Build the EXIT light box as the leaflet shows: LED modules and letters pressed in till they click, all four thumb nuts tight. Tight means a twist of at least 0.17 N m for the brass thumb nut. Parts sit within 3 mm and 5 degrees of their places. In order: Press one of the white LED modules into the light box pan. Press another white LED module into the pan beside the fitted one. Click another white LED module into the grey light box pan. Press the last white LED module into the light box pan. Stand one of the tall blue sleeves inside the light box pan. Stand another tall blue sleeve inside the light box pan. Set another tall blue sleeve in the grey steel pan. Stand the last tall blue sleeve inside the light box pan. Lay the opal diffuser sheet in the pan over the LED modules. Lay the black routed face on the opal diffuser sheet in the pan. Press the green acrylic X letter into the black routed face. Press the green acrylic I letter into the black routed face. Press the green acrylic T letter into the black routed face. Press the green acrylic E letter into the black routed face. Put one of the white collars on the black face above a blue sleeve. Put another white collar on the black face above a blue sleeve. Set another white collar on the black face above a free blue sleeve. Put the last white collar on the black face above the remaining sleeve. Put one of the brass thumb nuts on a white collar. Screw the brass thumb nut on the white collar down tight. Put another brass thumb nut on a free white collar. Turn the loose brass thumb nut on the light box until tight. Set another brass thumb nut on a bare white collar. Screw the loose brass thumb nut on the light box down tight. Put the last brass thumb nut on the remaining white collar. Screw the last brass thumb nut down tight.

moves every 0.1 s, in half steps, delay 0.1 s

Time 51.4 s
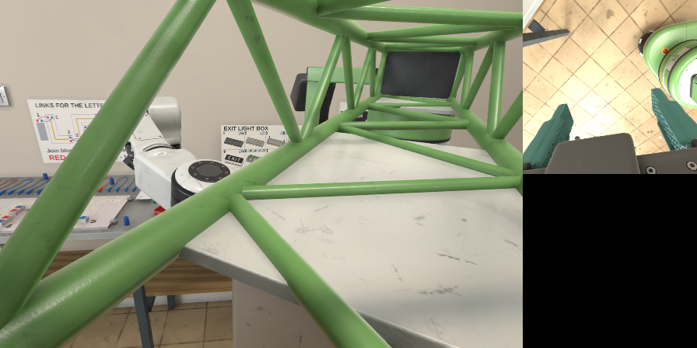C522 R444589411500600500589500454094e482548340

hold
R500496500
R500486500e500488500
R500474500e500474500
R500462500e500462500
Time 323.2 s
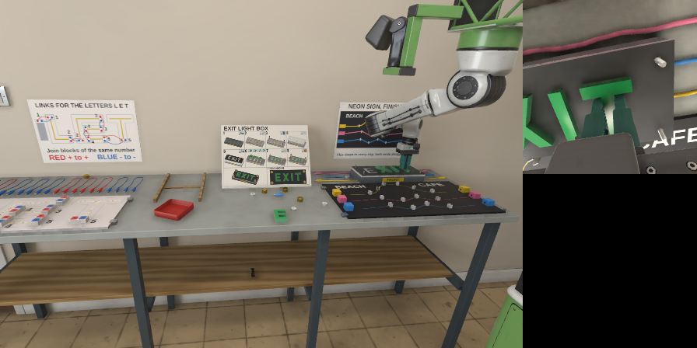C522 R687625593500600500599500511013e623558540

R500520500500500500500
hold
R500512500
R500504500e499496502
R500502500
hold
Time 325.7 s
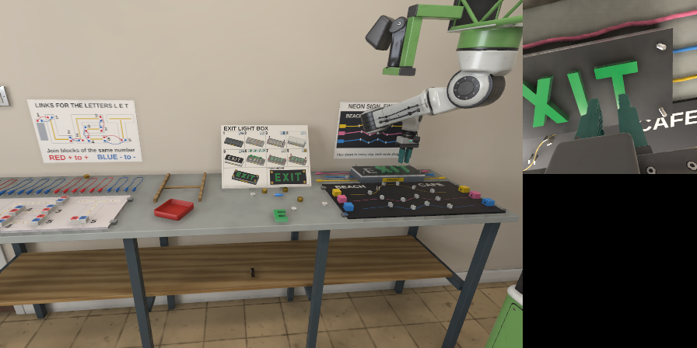C522 R682615589501600500599499511022e616554539

R408496446e417504440
R405500443e419506431
R406500442e422504424
R406500442e427502420
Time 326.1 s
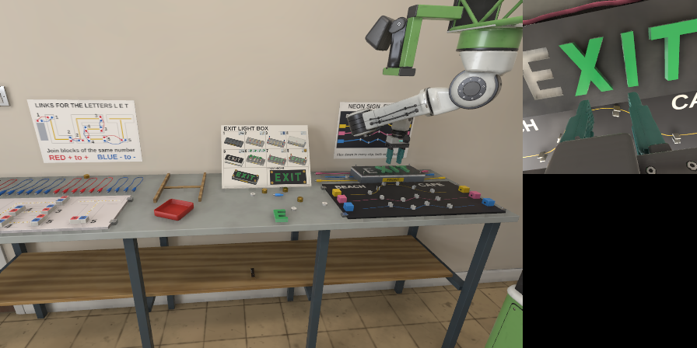C522 R663613578500600501599500512048e599554526

R406500442e432498416
R405500443e437496413
R405500443e441492411
R405500443e448490408
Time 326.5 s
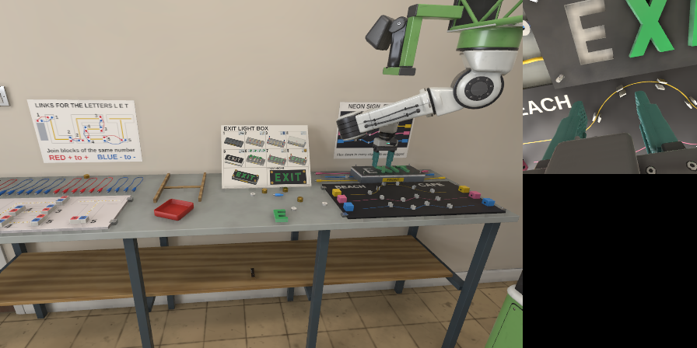C522 R643613566500600501599500512059e584554508

R408500443e453488404
R408500443498498499500e460484405
R406500442
R405500443
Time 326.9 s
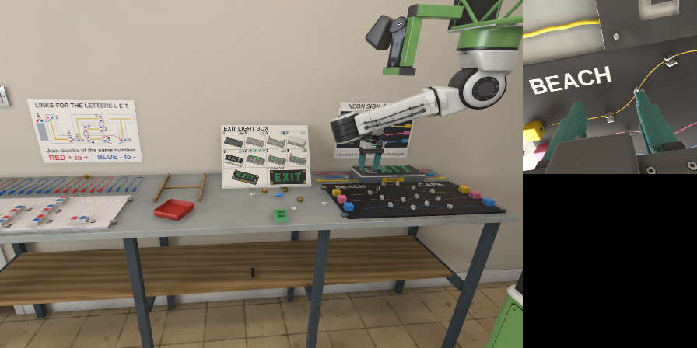C522 R623614554500600500599500512059e574552487

R407500445
R408500443
R410498444e488474415
R414498448
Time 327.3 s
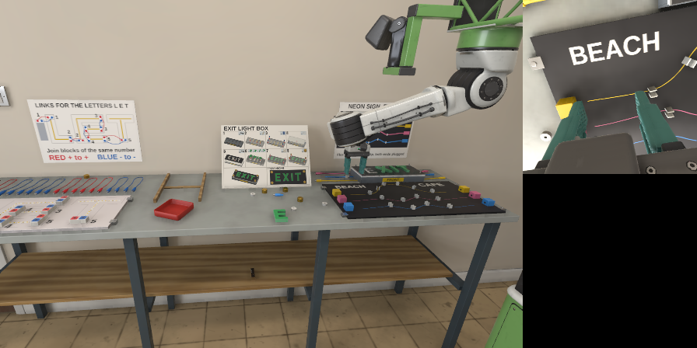C522 R603614541501600500599499512059e569549466

R427500457499498502500
R451500469
R471500482
R486500492
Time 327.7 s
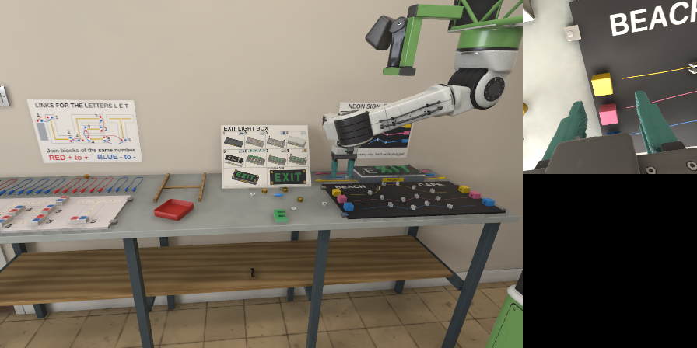C522 R588614532500600500599500513059e569545453

hold
hold
hold
hold
B498504500
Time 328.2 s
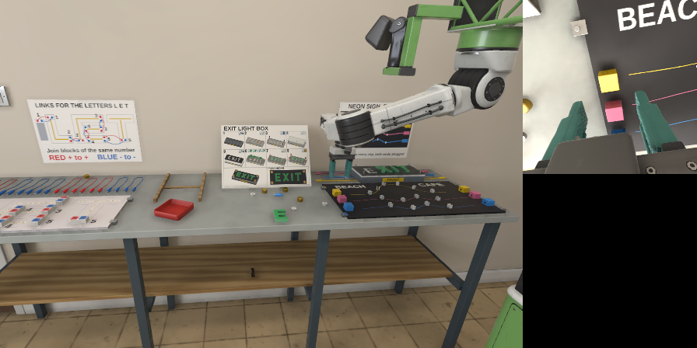C522 R586614531500600500599500513059e569544451

B495508500
B493512500
B491517500
B488521500
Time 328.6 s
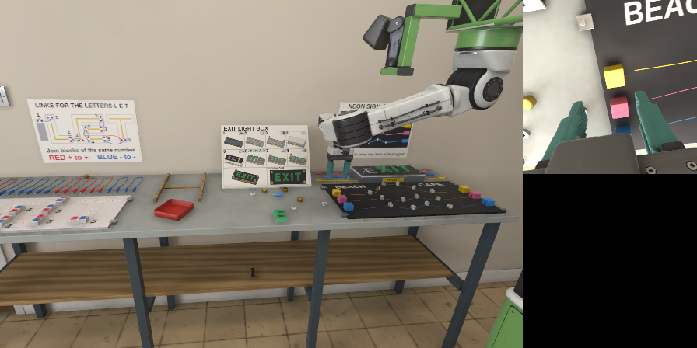C522 R583614529500600500599500513059e565544449

B486525500
B484529500
B482532500
B481534500
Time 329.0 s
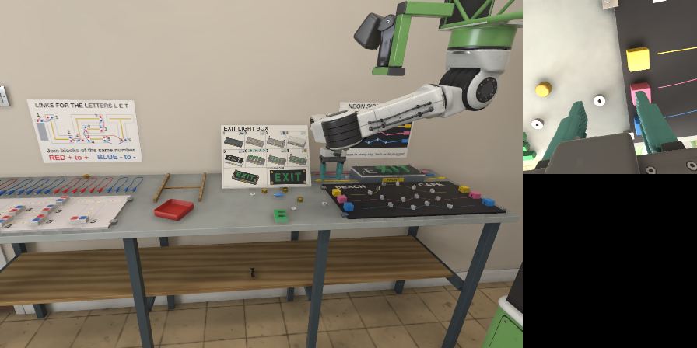C522 R573614522500600499599500513059e555544442

B480536500
B479538500
B478539500
B478539500
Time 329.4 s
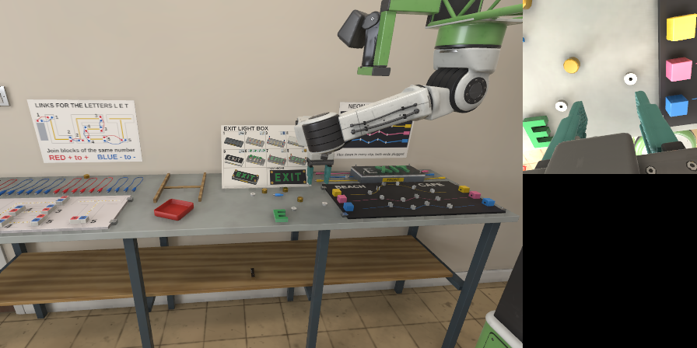C522 R557614511500600500599500513059e540544431

B478538500
B479537500
B480536500
B481535500
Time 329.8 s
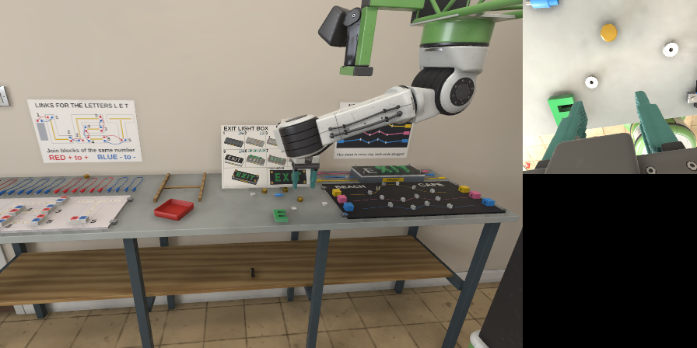C522 R542614499500600500599500513059e524544420

B482532500
B484528500
B486525500
B488521500
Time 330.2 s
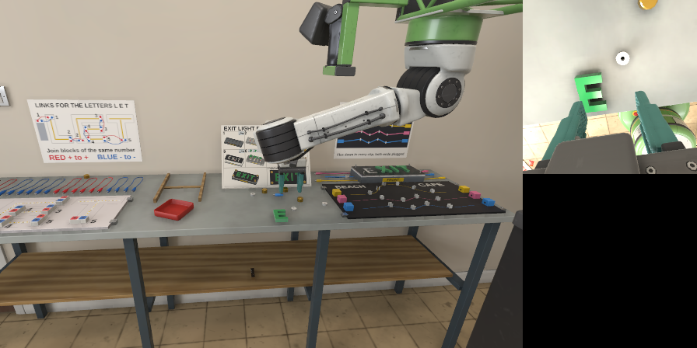C522 R528614490500600500599500513059e511544410

B491517500
B493512500
B495507500
B498503500
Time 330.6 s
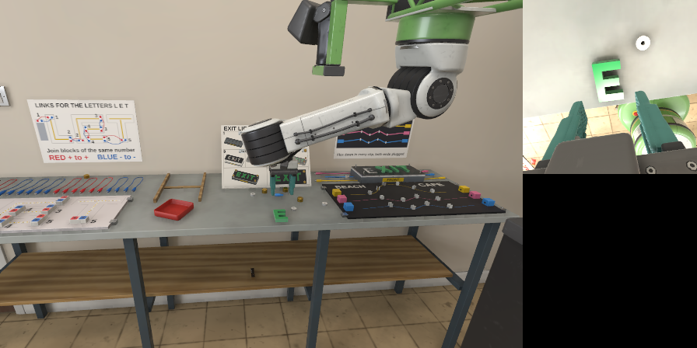C522 R521614485500600500599500513059e504544405

hold
hold
hold
R500508500
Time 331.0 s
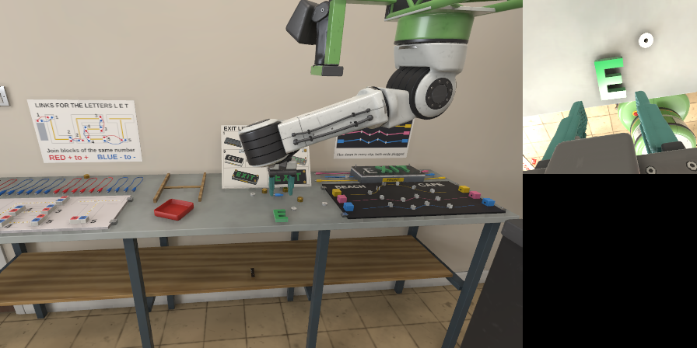C522 R520614484500600500599500513059e503544404

R500522500500502500500
R501540498500504500500
R501554498500504500500
R501562498500504500500
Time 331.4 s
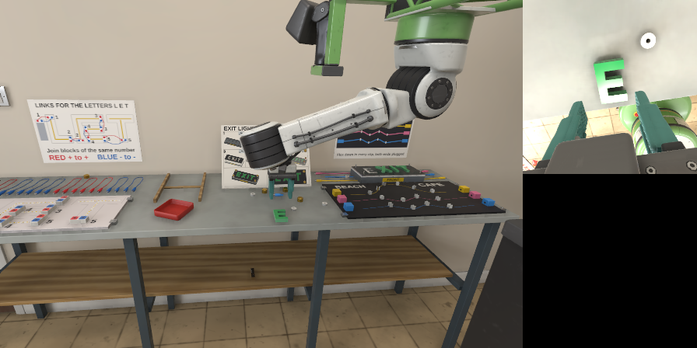C522 R520618484500600500599500512059e504547404

R501562498500504500500
R501554498500504500500
R500540500
R500526500
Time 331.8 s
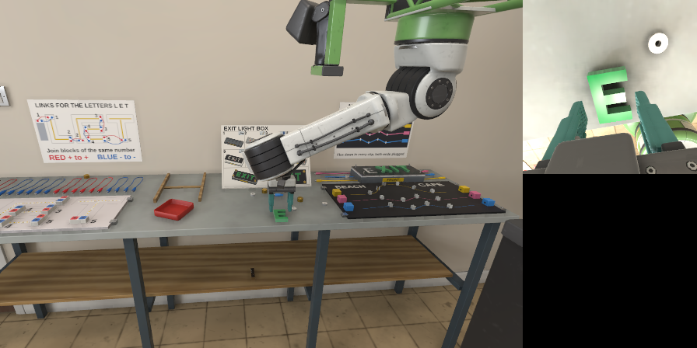C522 R521631484500600499600500509059e506553405

R500516500
hold
hold
R500500500502500501460
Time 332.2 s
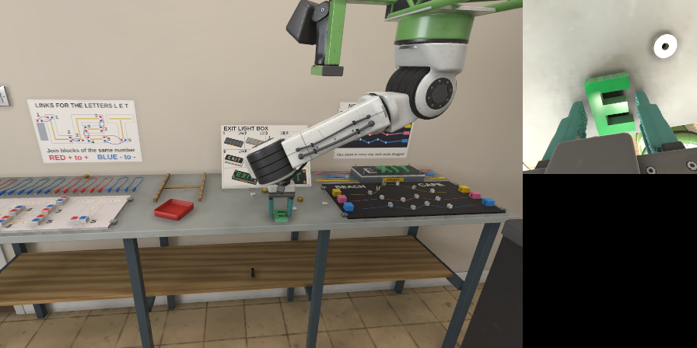C522 R521636484500600499600500508059e507556405

R500500500500500500460
R501500498500500500460
hold
hold
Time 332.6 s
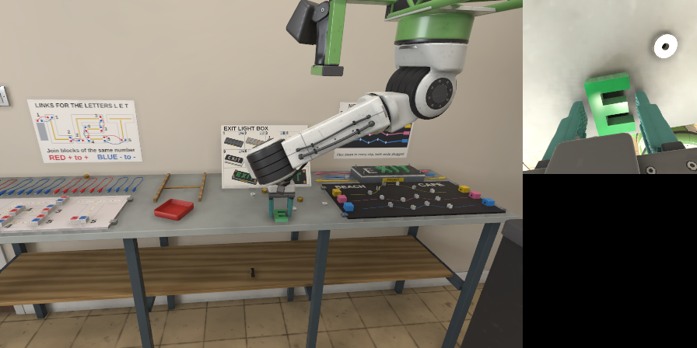C522 R521636484500600500600500508058e507556405

R500498500500500500460
R500498500500500500460
hold
hold
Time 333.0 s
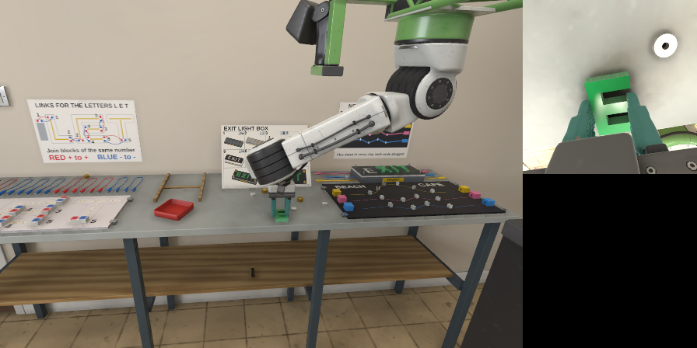C522 R520635484500600500600500508040e507556405

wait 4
R500500500
R498500499
hold
hold
hold
R500488500
R500474500e491482499
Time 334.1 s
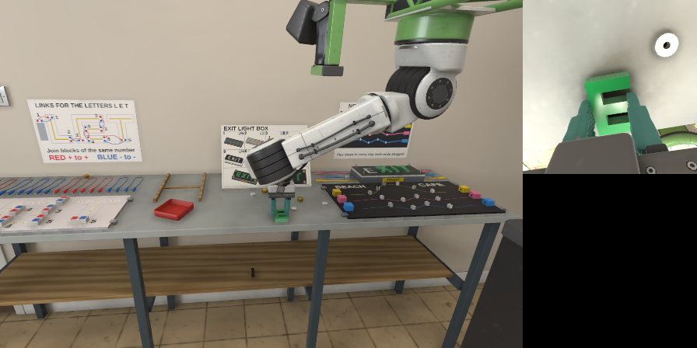C522 R520636484500600500600500508040e507556405

R500452500e487470498
R500434500e485464497
R505424504
R510424510
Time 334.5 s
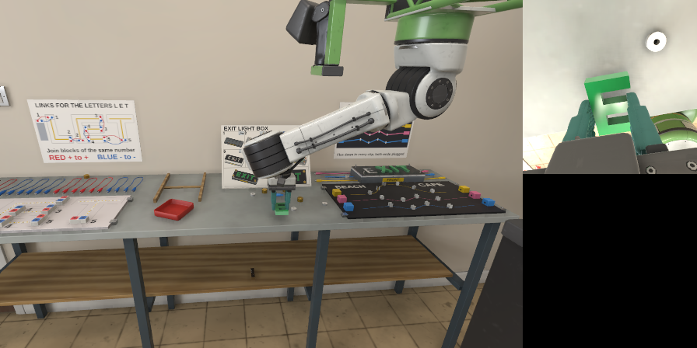C522 R520626484500600500600500508040e505550404

R523438526
R538458543
R557478561
R568492574e502508596
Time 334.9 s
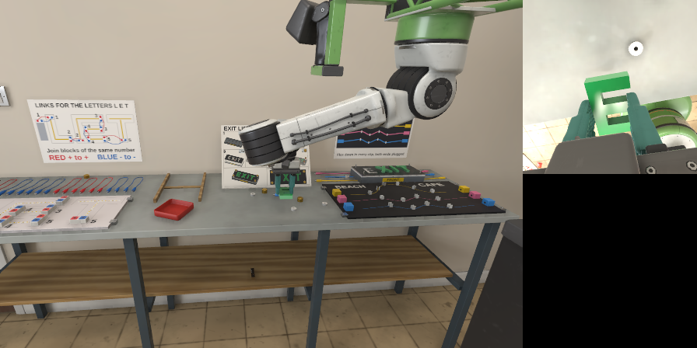C522 R525613489500600500600500508040e503545410

R573500580e509510603
R574500581501498498500e516512603
R574498581
R576498580
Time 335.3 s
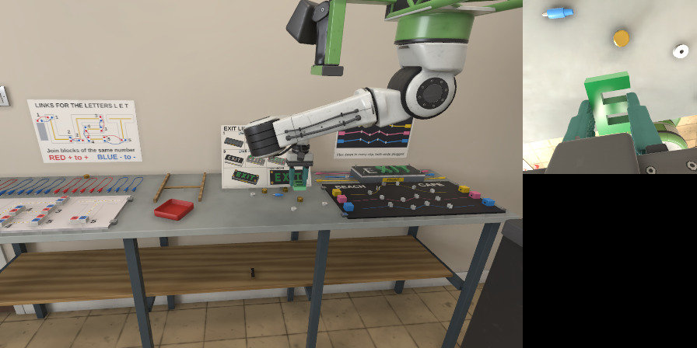C522 R540612506500600500600500509040e504547432

R576500580
R573500580
R573498580e546498597
R573498580502498501500e552496595
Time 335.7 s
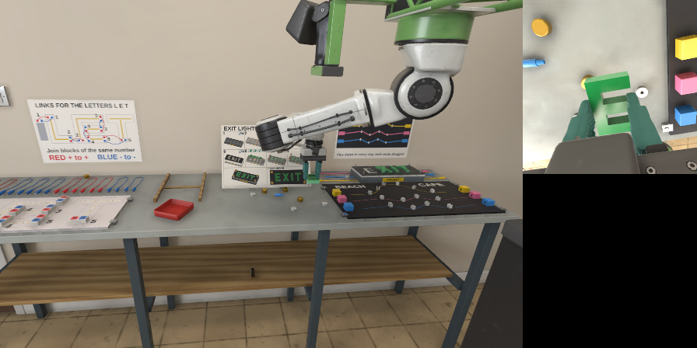C522 R554612521501600500600500509040e512550453

R574500581e557494591
R574500581
R573498580
R573498580
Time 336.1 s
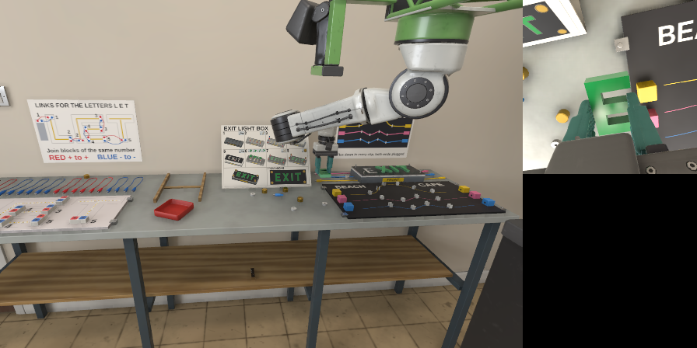C522 R572612541500600499599500510040e524549473

R569498575
R561498566
R544498549503498500500
R526498532e533490526
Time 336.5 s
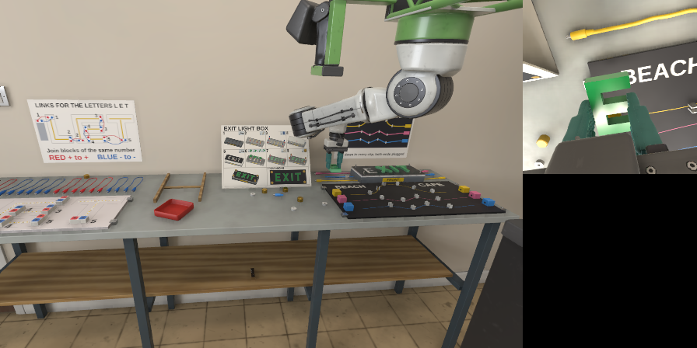C522 R586612556500600499599500510040e540547489

R511498515e515492513
Re504494505
R500500500
hold
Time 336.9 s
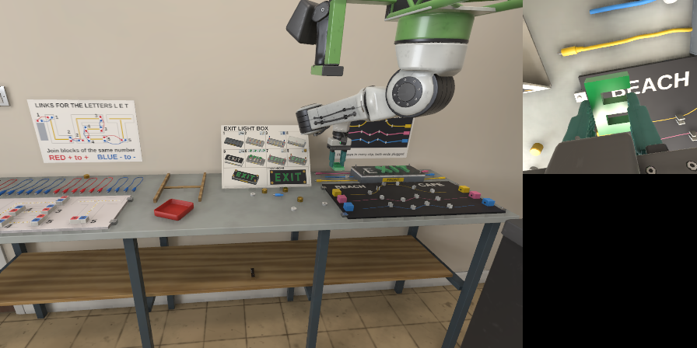C522 R590612561500600500599500511040e545546492

hold
B502494500
B507482500
B512470500
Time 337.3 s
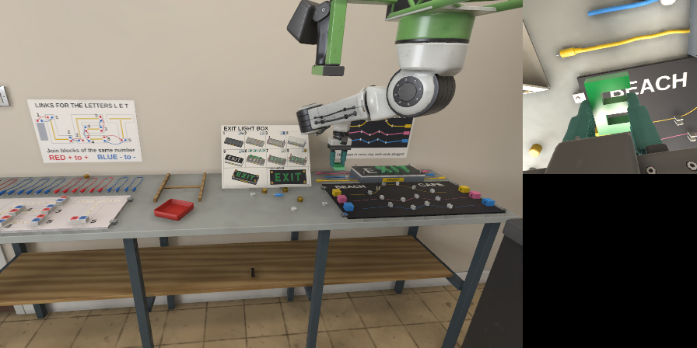C522 R592612562500600501599500511040e546546492

B515460500
B518453501
B520447500
B521445500
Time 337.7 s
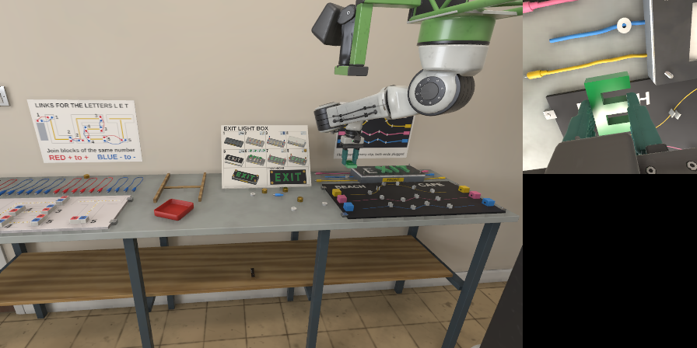C522 R610612571500600500599500511040e562546501

B521446500
B519449500
B517456500
B513466500
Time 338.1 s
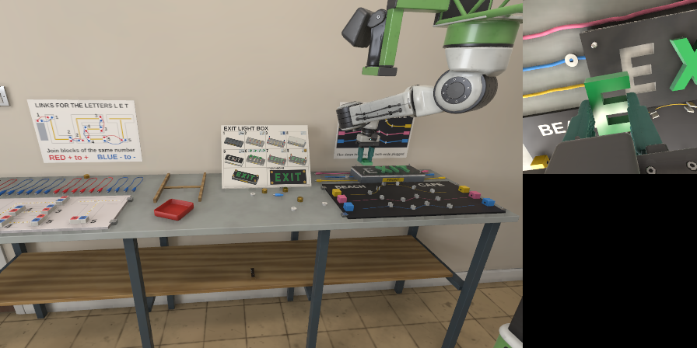C522 R632612582500600500599500511040e584546512

B508477500
B504489500
hold
hold
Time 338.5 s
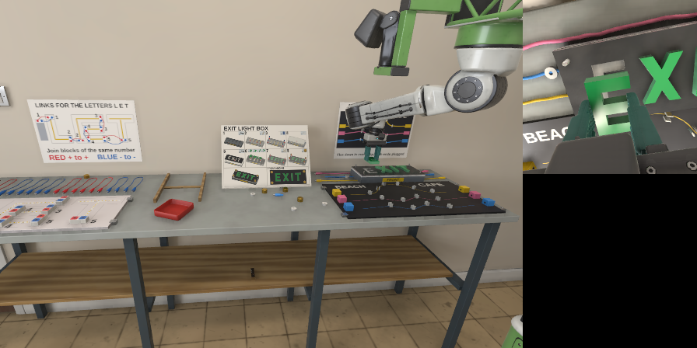C522 R640612586500600500599500511040e594546517

hold
R503506500
R501514498
R503524500
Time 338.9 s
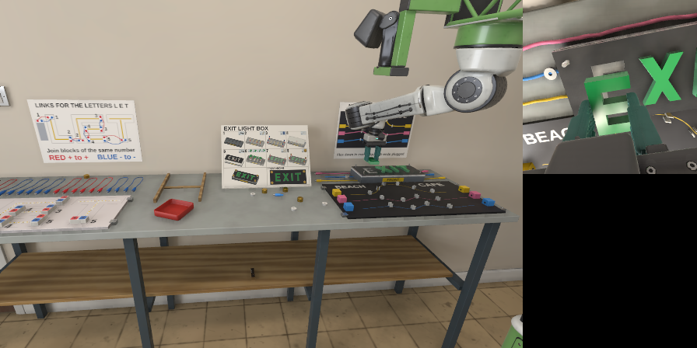C522 R640613586500600500599500511040e595546518

R503530500
R503528500
R500520500
R500510500
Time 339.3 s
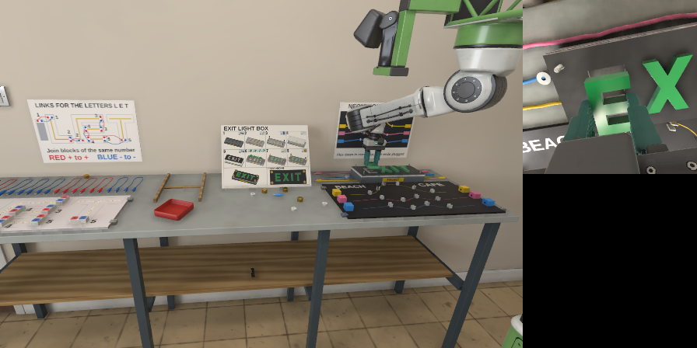C522 R641619586500600500599500511040e596549517

hold
hold
R498504499
R498512499
R500516500
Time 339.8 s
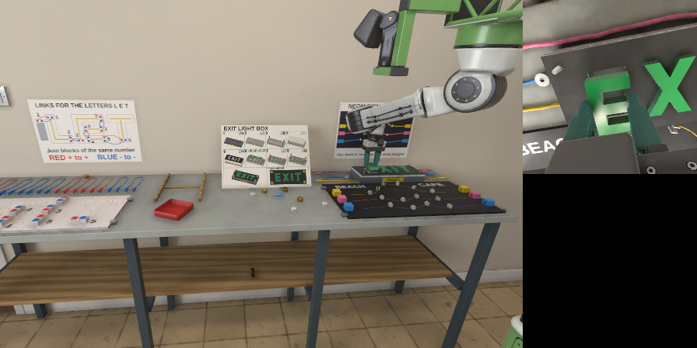C522 R641620586500600500599500511040e597550517

R500516500
R500516500500502500500
R500514500
R500514500
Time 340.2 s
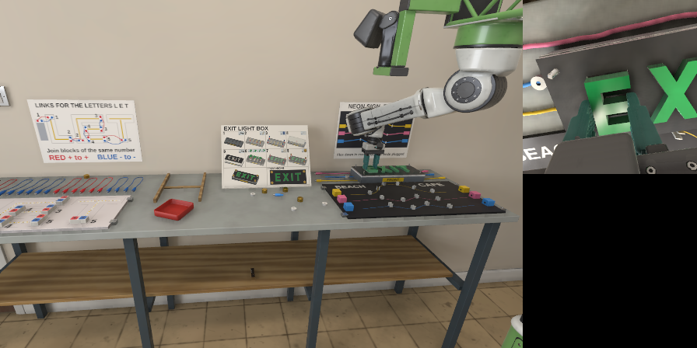C522 R640624586500600500599500511040e598552517

R501516498
R501518498
R501522498
hold
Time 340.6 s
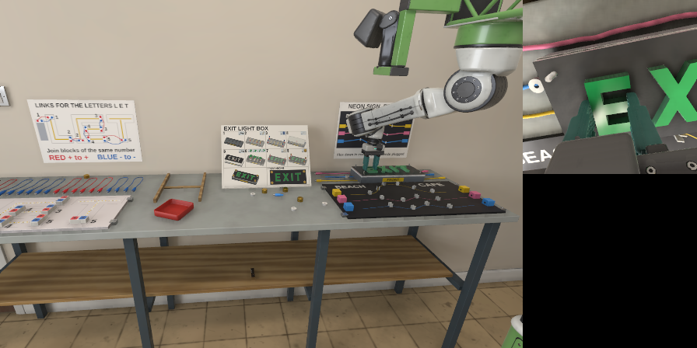C522 R640625586500600500599500510040e598552517

R501518498
R500510497
R500504497
R501502498
hold
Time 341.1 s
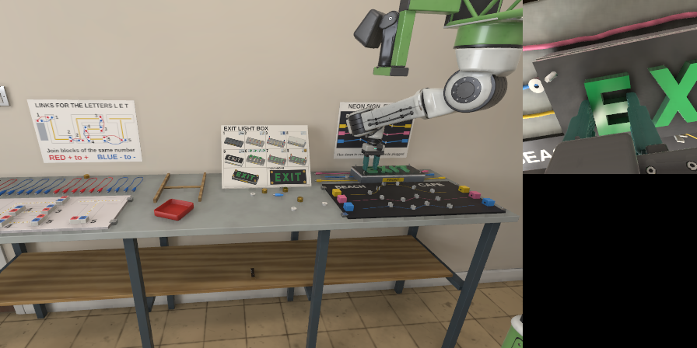C522 R640625586500600500599500510040e598552517

R501502498500500500500
hold
R501502498500500500510
R501502498500500500509
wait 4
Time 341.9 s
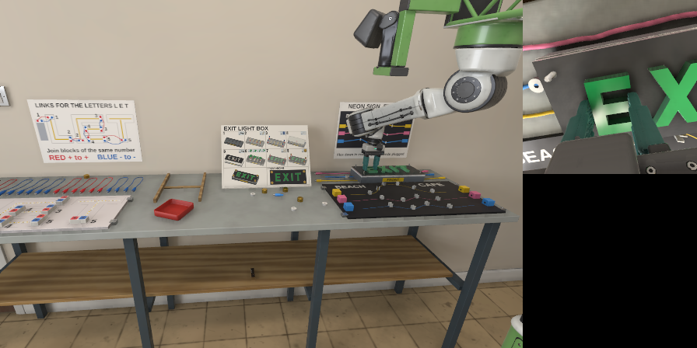C522 R641625586500600500599500510047e598552517

R500496500
R500488500
R498478499e492484504
R497462500500502500500
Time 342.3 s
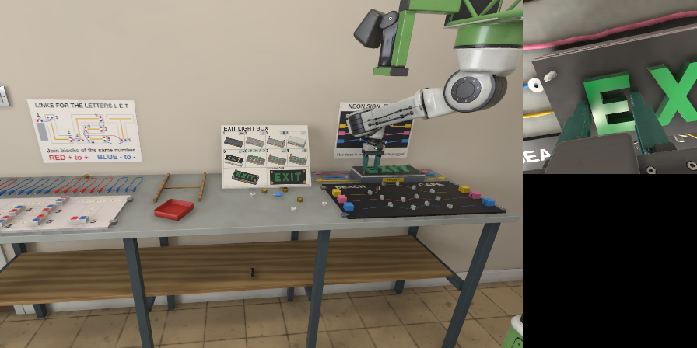C522 R641625586500600500599500510049e598552517

R492452501500508500500
R483456503500522500500
R472468504500534500500
R463482507500548500500
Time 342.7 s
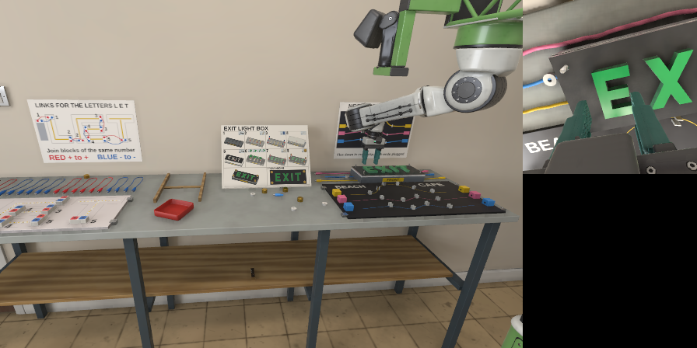C522 R639617586500600500600500506049e595547517

R455496507500556500500
R450502508500560500500e484488495
R450502508500560500500e484486495
R451500509500560500500
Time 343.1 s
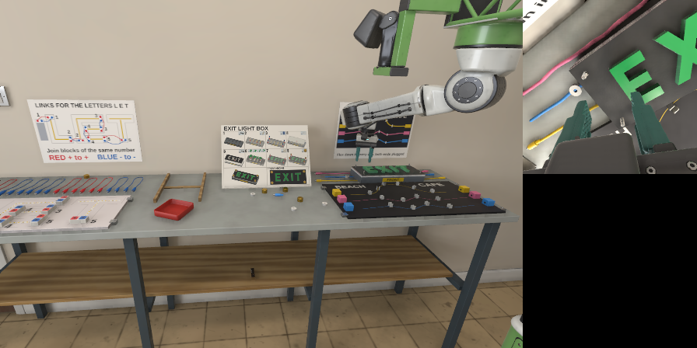C522 R629614588500600500593500464049e591545516

R453504508500560500500
R455502507500558500500
R458500507500552500500
R469500505500538500500
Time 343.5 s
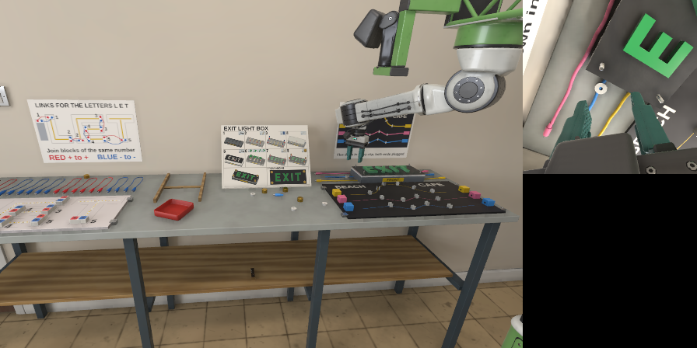C522 R619615590500600500569500428049e588543514

R482500504500524500500
R492500501
hold
R500500500502500501500
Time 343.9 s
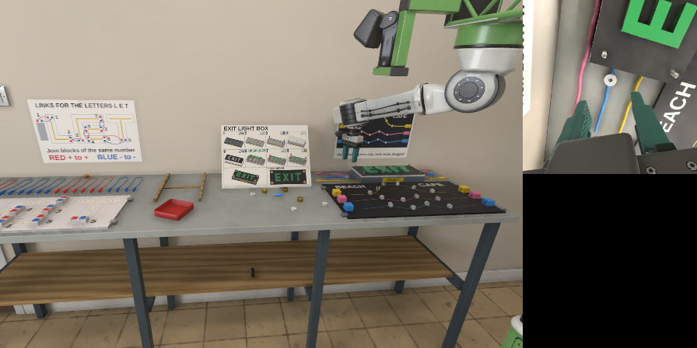C522 R615615591501600500553500415049e587543514

hold
hold
R500508500500504500491
R501520498500508500500
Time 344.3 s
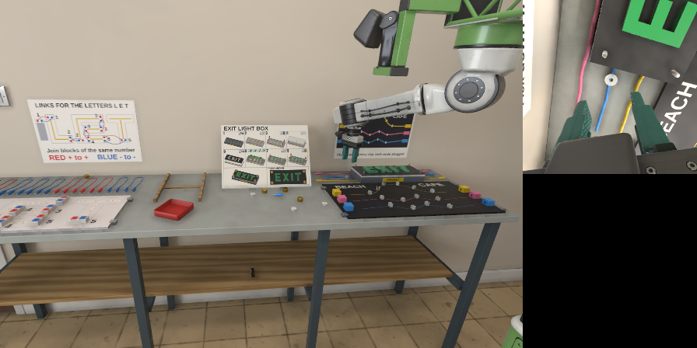C522 R614615591500600500553500415049e587543514

R500540497500512500500
R500556497500516500500e515520503
R501564498500518500500
R501562498500516500500
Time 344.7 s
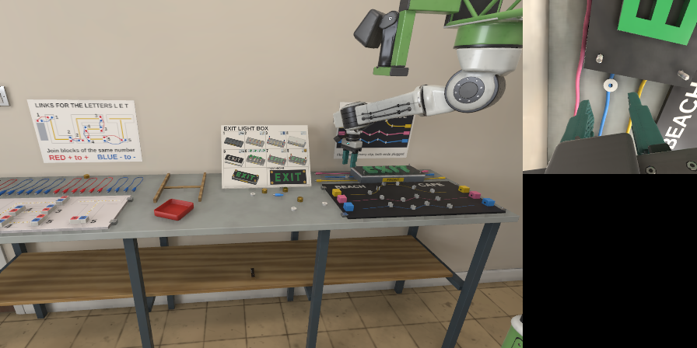C522 R614623590500600500546500411040e589546514

R501554498500510500500
R501542498500506500500
R500528500
R500516500
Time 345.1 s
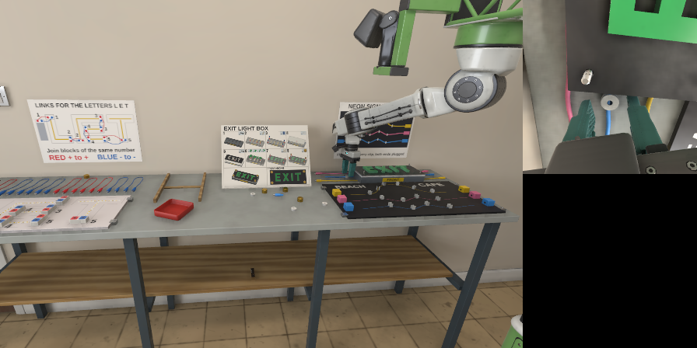C522 R615635590500600500538500408040e594552514

hold
hold
R500498500500500500460
hold
hold
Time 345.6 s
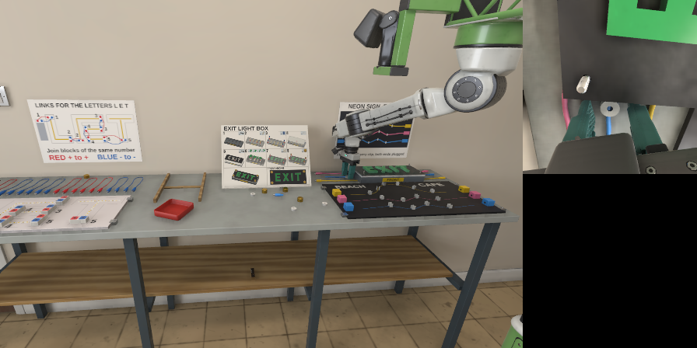C522 R615637590500600500538500407040e595553514

hold
hold
hold
hold
